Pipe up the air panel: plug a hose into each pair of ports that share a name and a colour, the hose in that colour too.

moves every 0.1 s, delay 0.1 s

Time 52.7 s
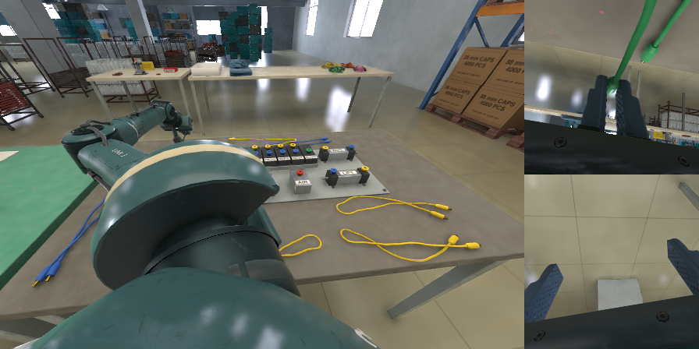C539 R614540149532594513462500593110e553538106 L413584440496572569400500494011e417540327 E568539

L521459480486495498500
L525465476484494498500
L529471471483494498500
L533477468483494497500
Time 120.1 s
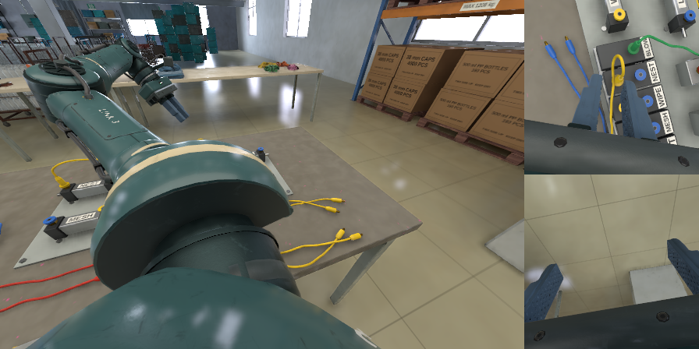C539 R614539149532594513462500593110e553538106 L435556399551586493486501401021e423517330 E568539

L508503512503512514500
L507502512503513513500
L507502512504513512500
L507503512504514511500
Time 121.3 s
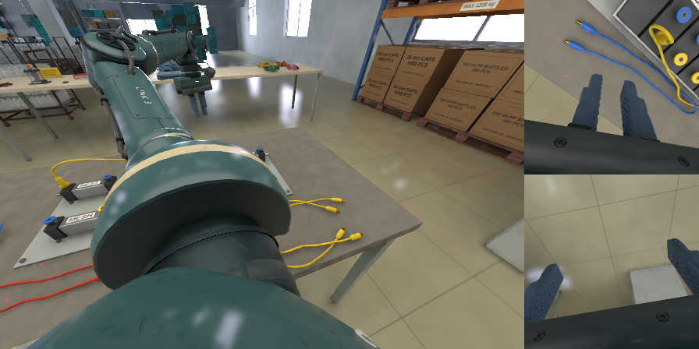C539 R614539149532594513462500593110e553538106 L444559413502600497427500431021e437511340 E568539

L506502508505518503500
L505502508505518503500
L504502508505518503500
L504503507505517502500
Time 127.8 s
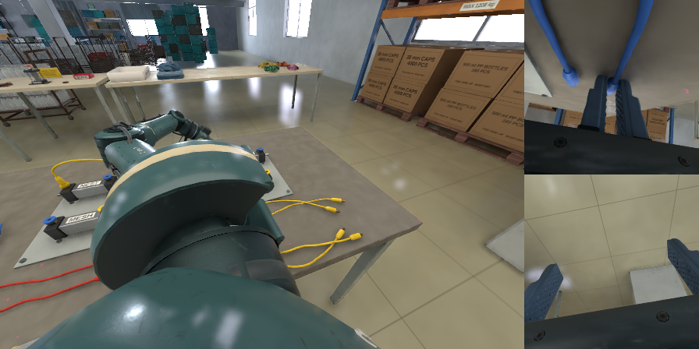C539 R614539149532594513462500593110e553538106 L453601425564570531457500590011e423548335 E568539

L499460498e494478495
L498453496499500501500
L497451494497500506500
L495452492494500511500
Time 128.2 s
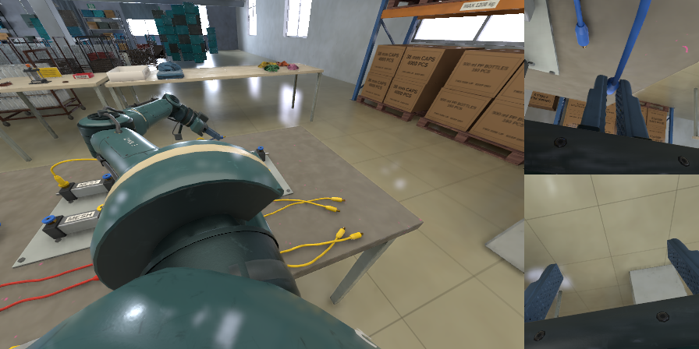C539 R614538149532594513462500593110e554537106 L453582424562572530457500590011e421536333 E568539

L494457489493500514500
L493463487492500515500
L491471484492500516500
L489479483492500516500
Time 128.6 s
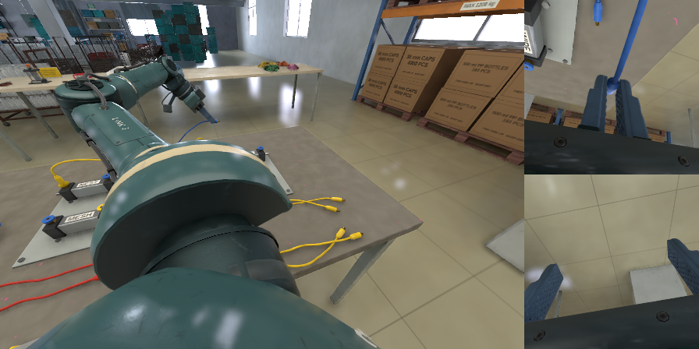C539 R614538149532594513462500593110e554538106 L450564419545587521457500590011e424521332 E568539

L489486482492500516500e506473497
L488492481492500516500e506474497
L488496480492500516500
L487499479492500517500
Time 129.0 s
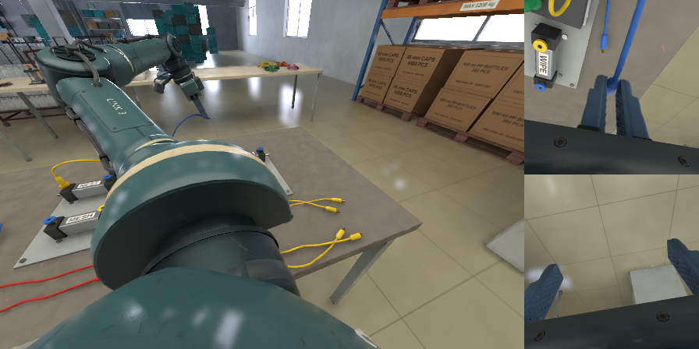C539 R614539149532594513462500593110e553538106 L445559411522597511456500590011e426512330 E568539

L487500478491500517500
L487500478491500516500
L488500479492500516500
L488501479492500517500
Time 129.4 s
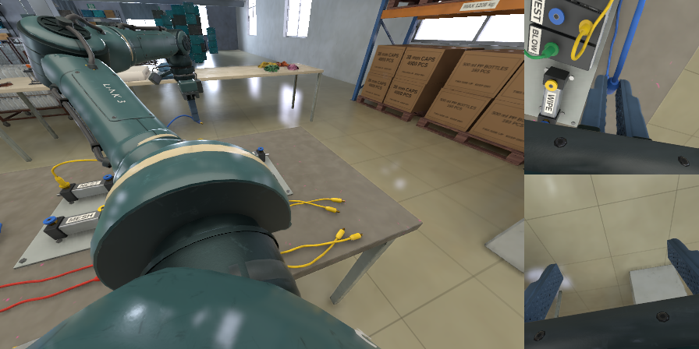C539 R614539149532594513462500593110e553538106 L439559402497600498456500590011e429504328 E568539

L488503480492500517500
L488505481491500516500
L489507483491500516500
L491509484492500516500
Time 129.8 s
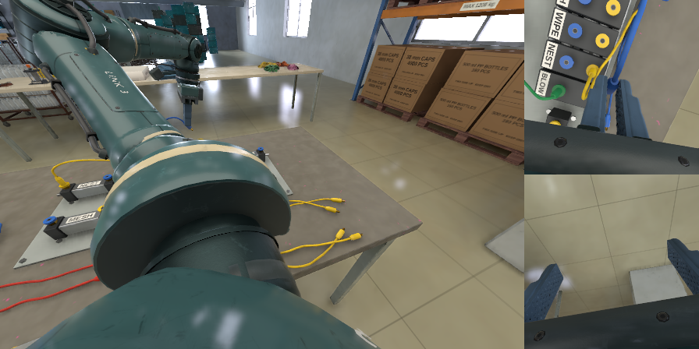C539 R614539149532594513462500593110e553538106 L434561393472595486456500590011e432500329 E568539

L492512486492500516500
L492514488492500516500
L494517490492500516500e517499515
L496517493493500515500
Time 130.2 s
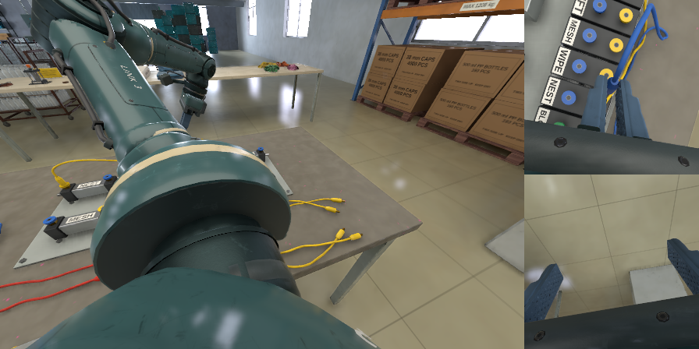C539 R614539149532594513462500593110e553538106 L430566387450583476456500590011e438498333 E568539

L498516496494500512500
L499513498495500509500
L499507499
L500502500
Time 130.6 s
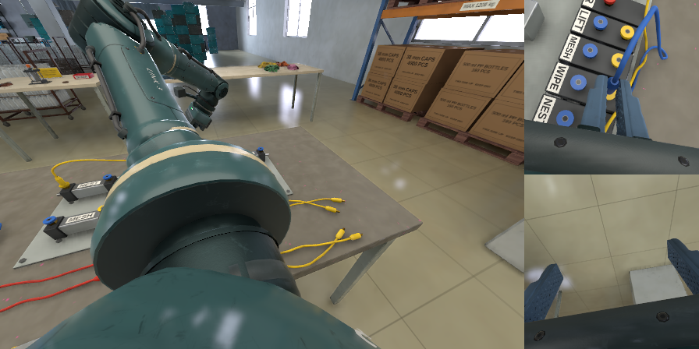C539 R614539149532594513462500593110e554538106 L430573386437571469456501590011e443501339 E568539

hold
hold
L501502493
L503503486
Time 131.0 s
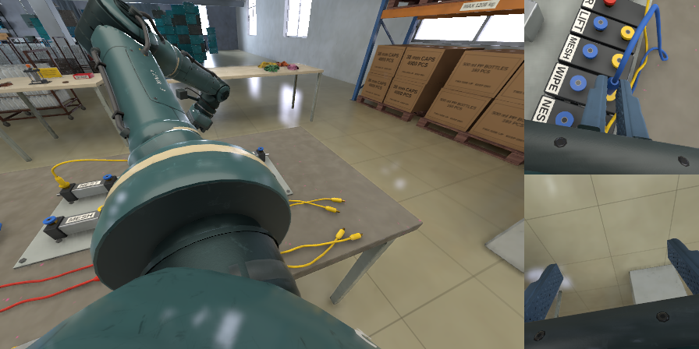C539 R614539149532594513462500593110e553538106 L430573385437571469456500590011e442500338 E568539

L504505482500500501500
L503508481
L503511484
L502512489
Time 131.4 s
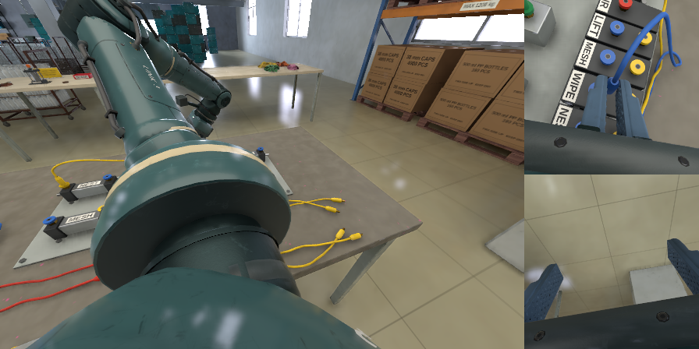C539 R614539149532594513462500593110e554538106 L431576377436571469457500590011e441498335 E568539

L501511494
L501509498
L500507499
L500505500
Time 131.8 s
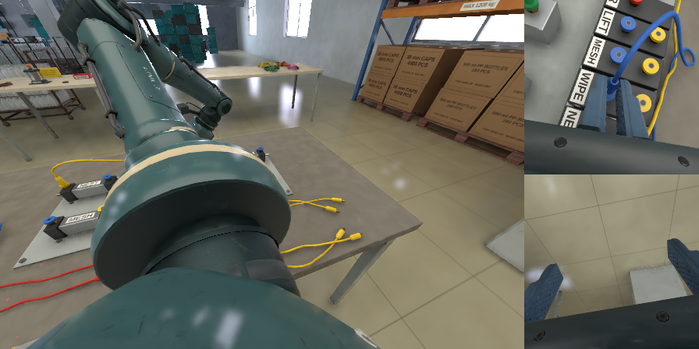C539 R614539149532594513462500593110e553538106 L431580375436571469456500590011e441499336 E568539

L500505500
L500506500
L500509500
L501513500
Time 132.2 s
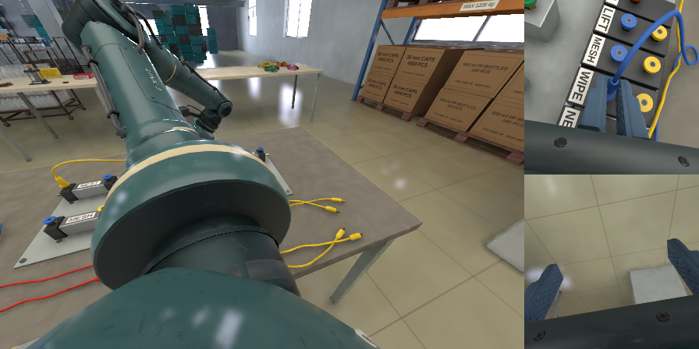C539 R614539149532594513462500593110e553538106 L431582376436570469456499590011e441500337 E568539

L501512499
hold
hold
L500514500499500496500
L499519500498500495500
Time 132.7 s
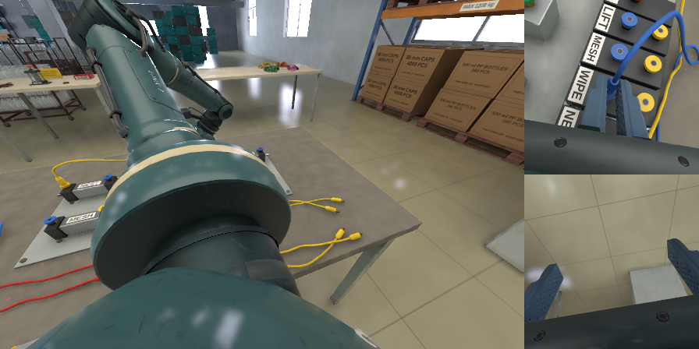C539 R614539149532594513462500593110e553538106 L431583376435569469456499590011e441501338 E568539

L499522500
L500521500
L500521500500501496500
L499521500501501493500
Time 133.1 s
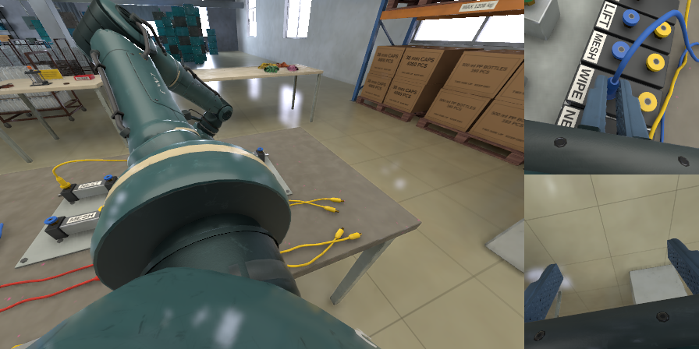C539 R614540149532594513462500593110e553538107 L431584377435569468456500590011e441502340 E568539

L498521500502501490500
L498520500503501490500
L499513500501501495500
L499506500498501501500
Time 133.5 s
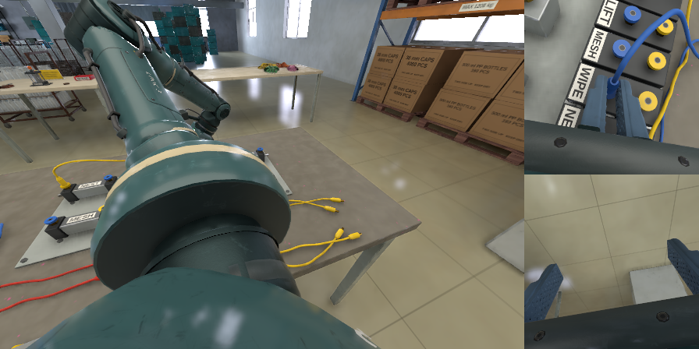C539 R614540149532594513462500593110e553538107 L431584376439574470456500590011e439501338 E568539

L500502500498501502500
L499499500499501502500
L499498500
L499498500500500501500
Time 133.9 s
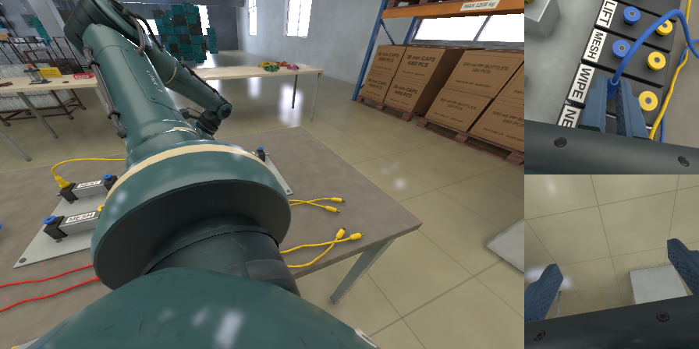C539 R614539149532594513462500593110e554538106 L431584375437571469457501590011e441500337 E568539

hold
hold
L500500500
L500501500500500501513
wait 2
